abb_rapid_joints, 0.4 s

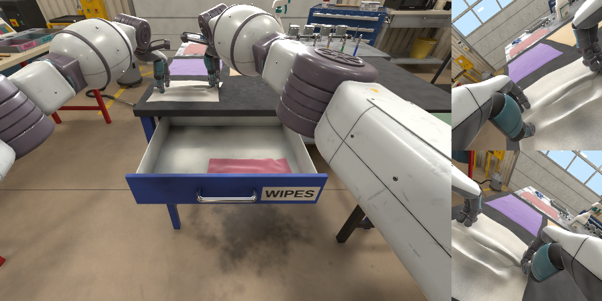R joints 127 -3 -80 26 62 -62 33, 1095 52 901, 0 1 -100, 100 0 0, 0, tips 22 55 151, 31 66 154, 5 66 153. L joints 121 23 -71 41 64 -61 18, 1101 258 881, 1 -1 -100, -100 1 -1, 34, tips 22 -30 153, 30 -85 154, 6 -85 155. Torso joints 277. Base. Head 0 40. Camera 263 0 1236, 77 0 -64, 0 -100 0
T_ROB_R: MoveAbsJ [126.5,-3.2,-79.6,25.6,62.0,-62.3,32.8], vmax, fine, tool0;
T_ROB_R: g_MoveTo 0.0;
T_ROB_R: Set_thumb [22.2,54.8,150.9];
T_ROB_R: Set_index [30.9,66.1,153.7];
T_ROB_R: Set_middle [5.4,66.5,152.5];
T_ROB_L: MoveAbsJ [121.3,23.3,-71.4,41.0,64.1,-61.1,17.7], vmax, fine, tool0;
T_ROB_L: g_MoveTo 34.3;
T_ROB_L: Set_thumb [21.6,-30.4,153.4];
T_ROB_L: Set_index [30.2,-85.2,154.3];
T_ROB_L: Set_middle [6.2,-84.9,154.5];
Set_torso [277.1];
Set_base [0.0,0.0,0.0];
Set_head [0.0,40.0];

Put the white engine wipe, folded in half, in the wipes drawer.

T_ROB_R: MoveAbsJ [126.5,-3.3,-79.6,25.4,62.1,-62.2,32.7], vmax, fine, tool0;
T_ROB_R: Set_thumb [25.0,74.8,141.5];
T_ROB_R: Set_index [28.9,50.9,146.9];
T_ROB_R: Set_middle [6.2,60.6,150.0];
T_ROB_L: MoveAbsJ [121.2,23.1,-71.4,40.6,64.1,-60.9,17.5], vmax, fine, tool0;
T_ROB_L: g_MoveTo 20.3;
T_ROB_L: Set_thumb [21.7,-37.8,153.4];
T_ROB_L: Set_index [30.2,-78.5,154.3];
T_ROB_L: Set_middle [6.2,-76.5,154.4];
Set_base [0.1,-0.1,0.0];
Set_head [-0.1,40.1];
